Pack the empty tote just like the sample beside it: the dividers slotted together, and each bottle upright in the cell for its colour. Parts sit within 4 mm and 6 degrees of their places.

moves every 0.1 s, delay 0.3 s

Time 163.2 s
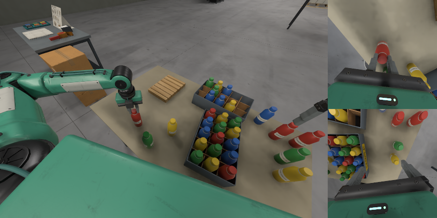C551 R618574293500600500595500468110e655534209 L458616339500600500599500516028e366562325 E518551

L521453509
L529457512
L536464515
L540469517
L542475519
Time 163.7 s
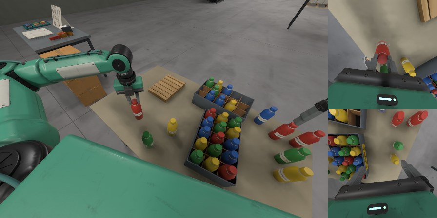C551 R618573293500600500595500468110e655534209 L463597342500600500599500516028e372555331 E518551

L544479519
L546483520e545482521
L546486520e543475516
L546488521e545481514
L547490521e548490513
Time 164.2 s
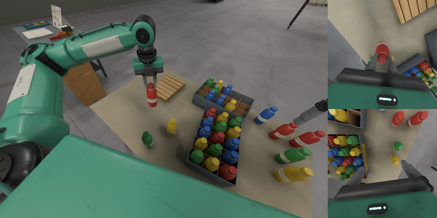C551 R618573293500600500595500468110e655534209 L485581352500600500599500516028e395549346 E518551

L547493521e549494511
L547494521e548494508
L547495522
L547496522500500499500
L547498522
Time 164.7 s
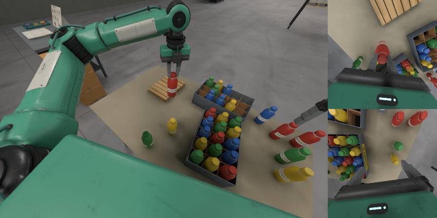C551 R618573293500600500595500468110e655534209 L510575363499600500599501516028e420539354 E518551

L546499522
L546500521
L544501520
L539502519
L532502515e544497488
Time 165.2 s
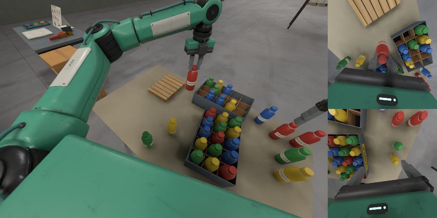C551 R618573293500600500595500468110e655534208 L537574375500600499599500516028e448537355 E518551

L521503511
L511504507
L503503503
hold
hold
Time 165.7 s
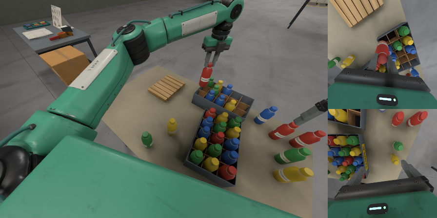C551 R617573293500600500595500468110e654534208 L556575384500600500599500516028e471537349 E518551

hold
hold
L499512498
L499527496
L499538497
L499542499
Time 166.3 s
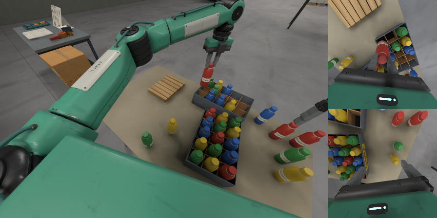C551 R617573293500600500595500468110e654534208 L558576385500600500599500516028e473537349 E518551

L499545498e499522502
L499545498
L498539499
L498532499
L498521499
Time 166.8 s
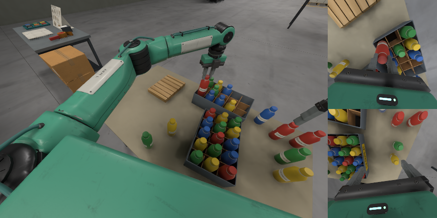C551 R617573293500600500595500468110e654534208 L558597384500600500599500516028e471548351 E518551

L499512499
L499503499
L499500499
hold
hold
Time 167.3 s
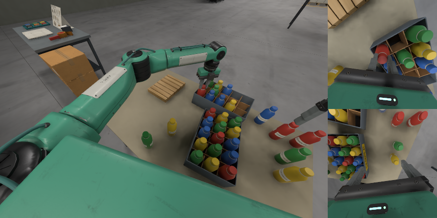C551 R617573293500600500595500468110e654534208 L558612384500600500599500516028e470556351 E518551

hold
R499499499500500500460 L498501499
R499499499500500500460 L497503499500500500520
R498499499500500500460
R498499499500500500461 L498500500
hold
R501498499500501500500 L499498499
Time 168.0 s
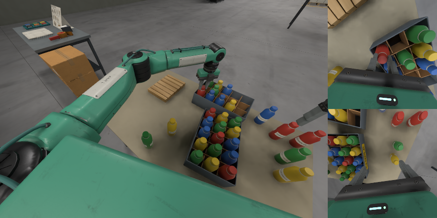C551 R617573293500600500595500468087e654534208 L558614384500600500599500516040e470557351 E518551

R509495496500505500500 L499487499
R520493492500511499500 L498475499
R533494488500515499500 L495462498
R542500485500517500500 L489454498e494475502
R540516486500519500500 L475457499e477474505
